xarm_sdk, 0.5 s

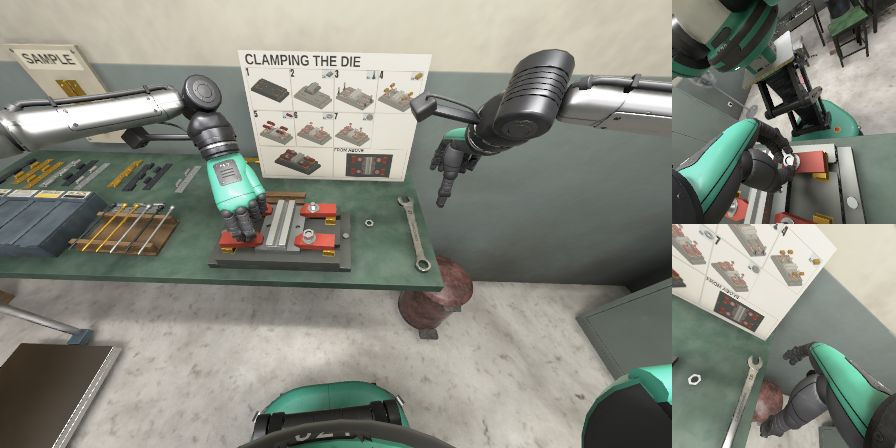R 476 -250 143, 0 0 -100, 95 -31 0, 96, tips 15 -9 124, 24 104 125, 6 103 125, -10 40 66, -21 39 59. L 432 140 87, 0 -1 -100, 92 39 -1, 11, tips 14 -34 124, 24 -62 125, 6 -57 125, -10 -42 56, -22 -42 51. Base. Camera 143 -8 427, 64 -7 -76, -9 -100 1
right.set_servo_cartesian([476.3, -250.0, 142.9, 180.0, -0.1, 71.8])
right.set_gripper_position(850)
right.move_thumb(15.2, -8.8, 123.7)
right.move_index(23.6, 104.0, 124.8)
right.move_middle(6.2, 103.0, 125.3)
right.move_ring(-9.7, 40.1, 65.9)
right.move_little(-21.5, 38.6, 59.2)
left.set_servo_cartesian([431.8, 140.0, 87.4, -179.6, 0.5, 113.0])
left.set_gripper_position(98)
left.move_thumb(14.3, -33.8, 124.0)
left.move_index(23.7, -62.3, 124.9)
left.move_middle(5.6, -57.4, 124.5)
left.move_ring(-9.8, -42.4, 56.1)
left.move_little(-21.9, -41.7, 51.1)
base.move(0.0, 0.0, 0.0)

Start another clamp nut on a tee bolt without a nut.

right.set_servo_cartesian([483.3, -204.4, 124.6, 179.9, -0.1, 82.0])
right.set_gripper_position(440)
right.move_thumb(15.1, 15.8, 124.3)
right.move_index(23.5, 79.5, 125.5)
right.move_middle(6.1, 78.9, 125.3)
right.move_ring(-9.7, 40.7, 65.1)
right.move_little(-21.2, 38.6, 59.2)
left.set_servo_cartesian([432.0, 139.9, 94.7, -179.7, 0.5, 112.9])
left.set_gripper_position(177)
left.move_thumb(14.2, -28.2, 124.3)
left.move_index(23.9, -68.1, 125.2)
left.move_middle(5.6, -64.9, 124.6)
left.move_ring(-10.0, -41.9, 56.6)
left.move_little(-21.2, -40.9, 51.7)
base.move(0.0, 0.1, 0.0)
